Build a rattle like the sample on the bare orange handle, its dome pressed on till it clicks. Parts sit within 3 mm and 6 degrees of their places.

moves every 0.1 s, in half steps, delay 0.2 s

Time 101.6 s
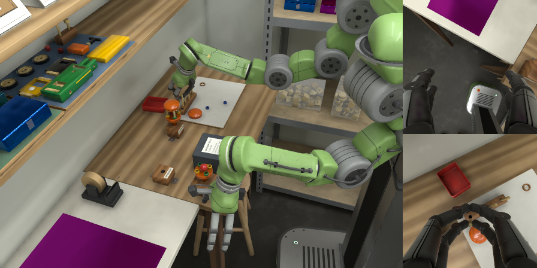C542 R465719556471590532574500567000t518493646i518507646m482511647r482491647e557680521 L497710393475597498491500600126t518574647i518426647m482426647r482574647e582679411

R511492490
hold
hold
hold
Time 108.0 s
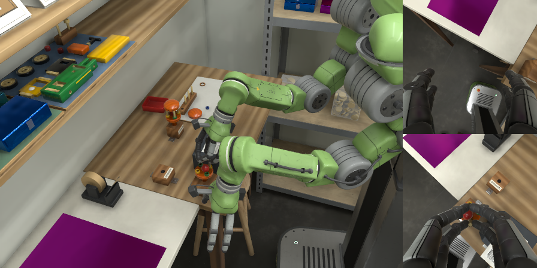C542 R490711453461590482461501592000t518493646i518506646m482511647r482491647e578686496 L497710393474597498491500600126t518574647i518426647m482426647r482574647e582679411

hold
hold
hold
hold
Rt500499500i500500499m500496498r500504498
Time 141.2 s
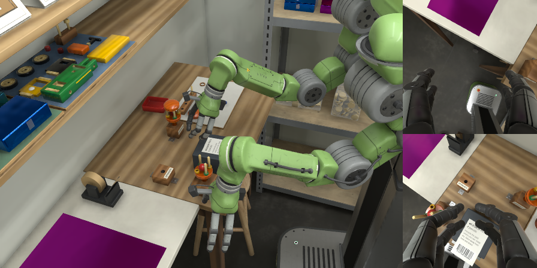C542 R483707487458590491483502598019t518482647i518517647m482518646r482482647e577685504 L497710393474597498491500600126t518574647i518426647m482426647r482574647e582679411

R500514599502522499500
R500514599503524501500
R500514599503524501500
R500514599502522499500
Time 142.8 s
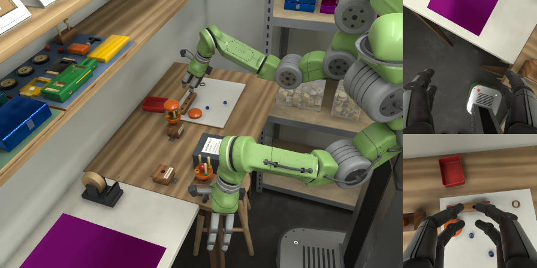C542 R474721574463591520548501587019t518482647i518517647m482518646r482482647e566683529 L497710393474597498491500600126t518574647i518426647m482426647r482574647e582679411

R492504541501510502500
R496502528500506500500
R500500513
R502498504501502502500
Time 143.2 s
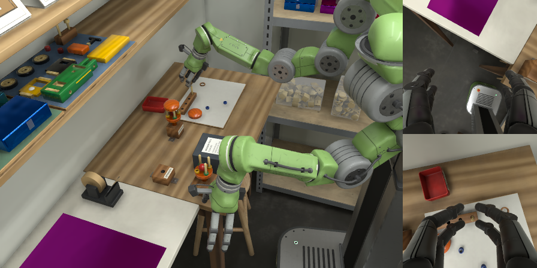C542 R472722582464591522554501584019t518482647i518517647m482518646r482482647e562680534 L497710393474597498491500600126t518574647i518426647m482426647r482574647e582679411

hold
hold
hold
hold
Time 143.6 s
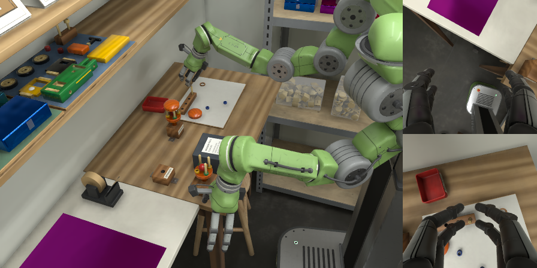C542 R472722583464591523555501584019t518482647i518517647m482518646r482482647e562680534 L497710393474597498491500600126t518574647i518426647m482426647r482574647e582679411

hold
R501498497
R500498496
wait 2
R502502499
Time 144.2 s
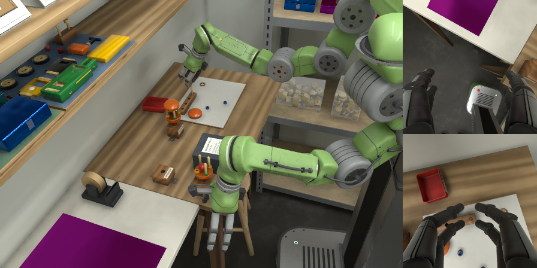C542 R472722583464591523555501584019t518482647i518517647m482518646r482482647e562680534 L497710393474597498491500600126t518574647i518426647m482426647r482574647e582679411

R504514498502500499500
R504528498
R504532498
R502524499500500500500
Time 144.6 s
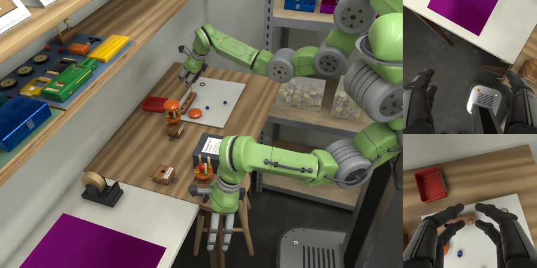C542 R472726582465591523555500584019t518482647i518517647m482518646r482482647e562682533 L497710393474597498491500600126t518574647i518426647m482426647r482574647e582679411

R504512500
R503502501
R502498499
hold
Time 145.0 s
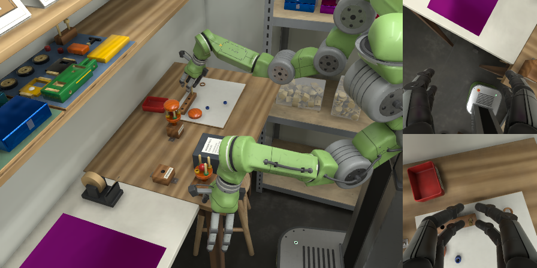C542 R472729583465591523555500584019t518482647i518517647m482518646r482482647e563682533 L497710393474597498491500600126t518574647i518426647m482426647r482574647e582679411

Rt500504500i500497500m500498500r500503500
Rt500506500i500495500m500495500r500505500
Rr500505500
Rt500506500i500495500m500495500r500505500
Rt500506500i500495500m500495500r500505500
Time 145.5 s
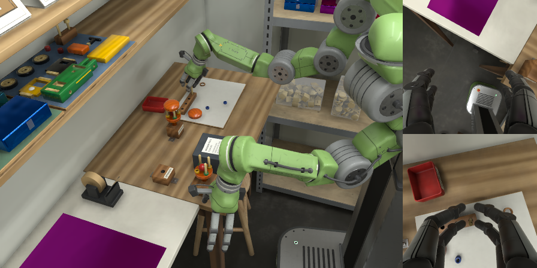C542 R472729582465591523555500584010t518487647i518514647m482514646r482486647e563682533 L497710393474597498491500600126t518574647i518426647m482426647r482574647e582679411

Rt500506500i500495500m500495500r500505500
Rt500505500i500495500m500495500r500505500
Ri500495500m500500499r500501500
Rt500502498i500497498m500496498r500504498
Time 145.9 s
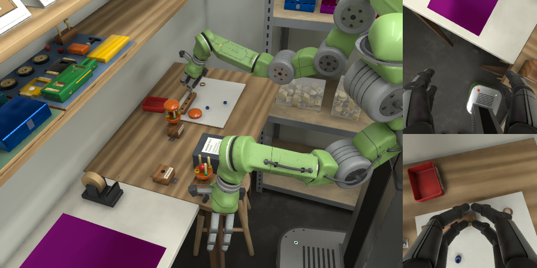C542 R472729582465591523555500584000t518494647i518509647m482511647r482489647e563682533 L497710393474597498491500600126t518574647i518426647m482426647r482574647e582679411

R502492499t500506497i500492496m500491496r500510496
R502486499t500505497i500493496m500491497r500509496
R502482499t500503498i500496498m500494498r500506497
R502482499t500503499r500505498
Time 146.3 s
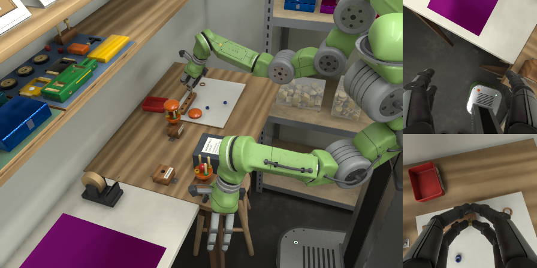C542 R472728582465591523555500584000t518495646i518507646m482510646r482491647e563682533 L497710393474597498491500600126t518574647i518426647m482426647r482574647e582679411

R502480499
R504478498
R510472493t500503499i500497499
R521466488
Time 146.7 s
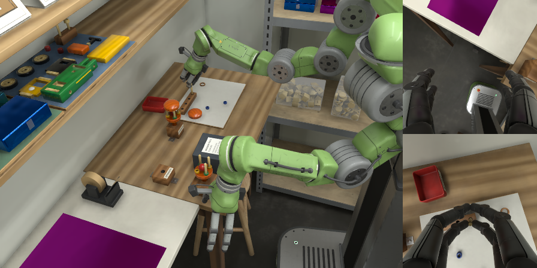C542 R472724582465591523555500584000t518495647i518508646m482510647r482490647e562681533 L497710393474597498491500600126t518574647i518426647m482426647r482574647e582679411

R527468483
R527476483t500502498
R517488490i500496498
R506496495
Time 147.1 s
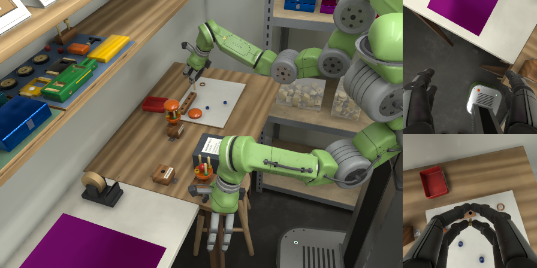C542 R477718579464590523555500584000t518495646i518508646m482510647r482490647e566682531 L497710393474597498491500600126t518574647i518426647m482426647r482574647e582679411

hold
hold
Ri500497499
hold
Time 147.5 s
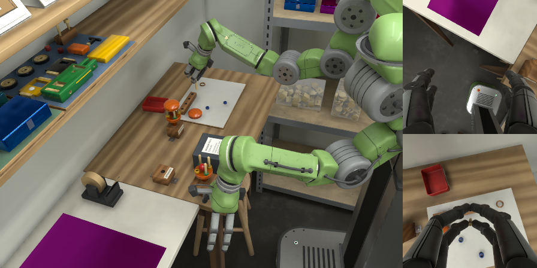C542 R478717579465591523555500584000t518494646i518507646m482510647r482490647e566682531 L497710393475597498491500600126t518574647i518426647m482426647r482574647e582679411

R503498497
R502494481500496500500
R504490461500492500500
R505488438500486500500
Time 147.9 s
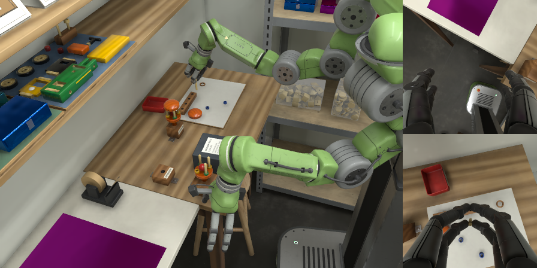C542 R478717577464591523554500584000t518495646i518508646m482510647r482490647e567682530 L497710393474597498491500600126t518574647i518426647m482426647r482574647e582679411

R506486422500482500500
R506482407500480500500
R504480399500478500500
R505480396498478501500
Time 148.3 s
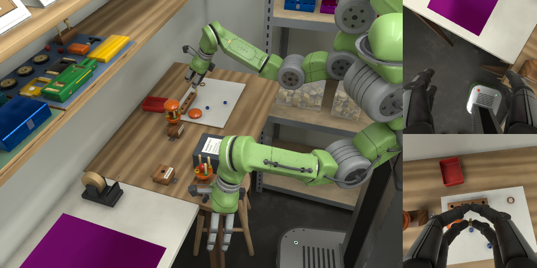C542 R478714561462590519543500590000t518495646i518508646m482510647r482490647e570684524 L497710393475597498491500600126t518574647i518426647m482426647r482574647e582679411

R505480396497478499500
R503480397497476499500
R503480397498476501500
R505480396498476501500
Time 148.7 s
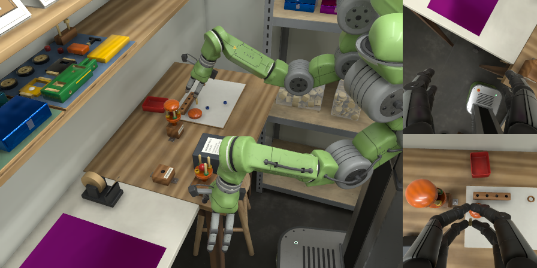C542 R479710538459590511527500596000t518495646i518508646m482510647r482490647e574684517 L497710393475597498491500600126t518574647i518426647m482426647r482574647e582679411

R506480398497478499500
R506478398498478501500
R505480396498476501500
R504480399500476500500
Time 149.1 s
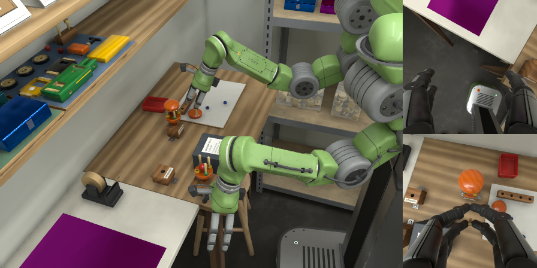C542 R479705515457590504510500600000t518495646i518508646m482510647r482490647e575684511 L497710393475597498491500600126t518574647i518426647m482426647r482574647e582679411

R504480399499476498500
R506480398497476499500
R505478396498478501500
R504480399498478501500
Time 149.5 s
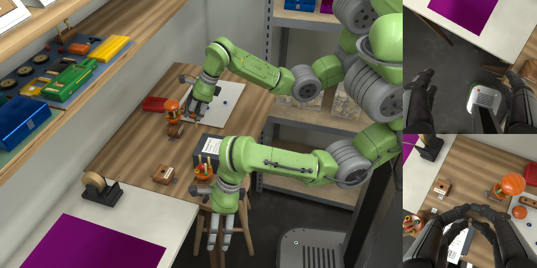C542 R480701492458590496491500600000t518495646i518508646m482510647r482490647e573681505 L497710393475597498491500600126t518574647i518426647m482426647r482574647e582679411

R506480398498476501500
R507480400498476501500
R505480401498478501500
R505482405498478501500
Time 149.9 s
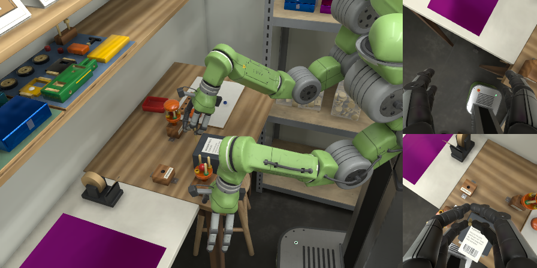C542 R481697466459590488472500596000t518495646i518508646m482510647r482490647e570678498 L497710393474597498491500600126t518574647i518426647m482426647r482574647e582679411

R504488414498480501500
R504514441498486501500
R504538470498492501500
R505542491
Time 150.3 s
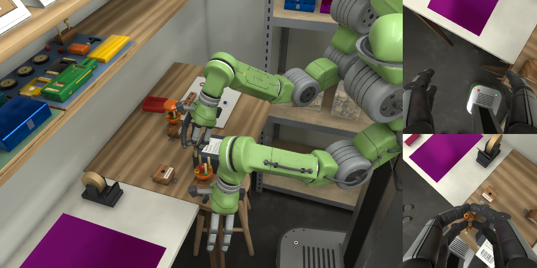C542 R481696450460590483461500592000t518495646i518508646m482510647r482490647e567676491 L497710393474597498491500600126t518574647i518426647m482426647r482574647e582679411

R503534503
R502518504
R503504501498500501500
R503498501
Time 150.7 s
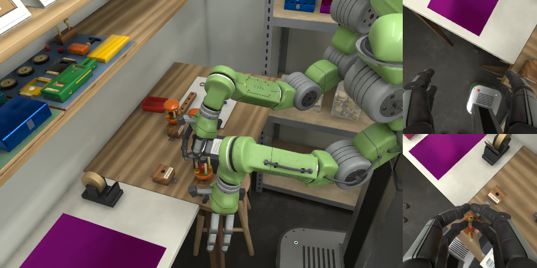C542 R481704449461590482460501592000t518495646i518508646m482510647r482490647e568679491 L497710393474597498491500600126t518574647i518426647m482426647r482574647e582679411

hold
hold
hold
R503498505
hold
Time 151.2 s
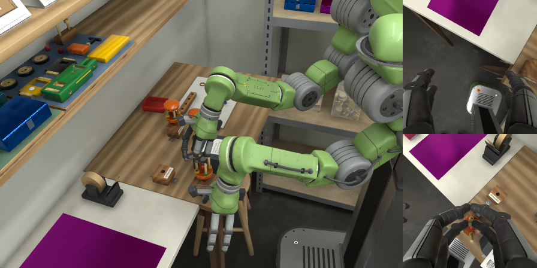C542 R481704449461590481460501592000t518495646i518508646m482510647r482490647e569680491 L497710393475597498491500600126t518574647i518426647m482426647r482574647e582679411

hold
hold
R503508503
R503516503
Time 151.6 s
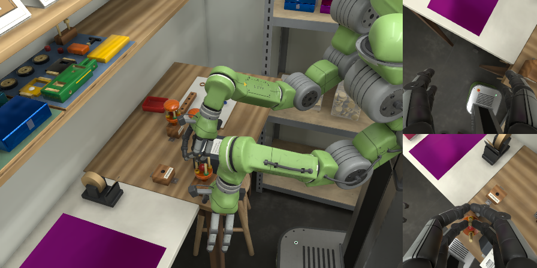C542 R481704449460590481460501592000t518495646i518508646m482510647r482490647e569680492 L497710393474597498491500600126t518574647i518426647m482426647r482574647e582679411

R503514503
R503510501
R503512501
R503512501
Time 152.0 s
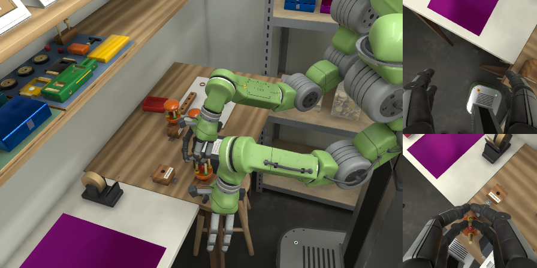C542 R481707449461590481460501592000t518495646i518508646m482510647r482490647e570681492 L497710393474597498491500600126t518574647i518426647m482426647r482574647e582679411

R503510501
R503508501
R503510503
R503510503
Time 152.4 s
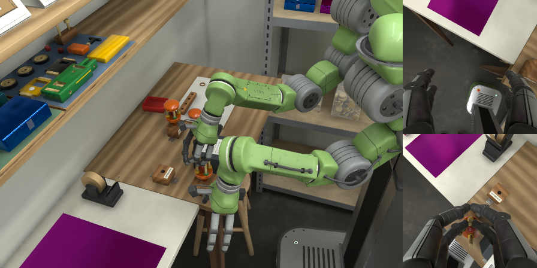C542 R481709449461590482460501592000t518495646i518508646m482510647r482490647e570682492 L497710393474597498491500600126t518574647i518426647m482426647r482574647e582679411

hold
hold
Rr500506498
hold
